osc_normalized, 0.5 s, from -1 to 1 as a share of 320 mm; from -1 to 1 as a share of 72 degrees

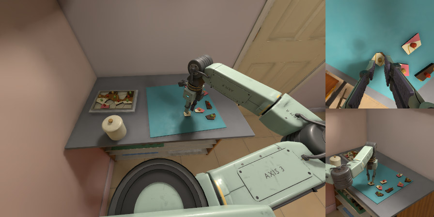R 618 -171 60, 0 0 -100, 64 -77 0, 22. Base. Camera 232 -5 541, 63 -4 -77, -7 -100 0

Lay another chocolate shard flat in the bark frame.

[-0.001, 0.000, -0.065, 0.000, 0.000, 0.000, 0.68, 0.000, 0.000, 0.000]
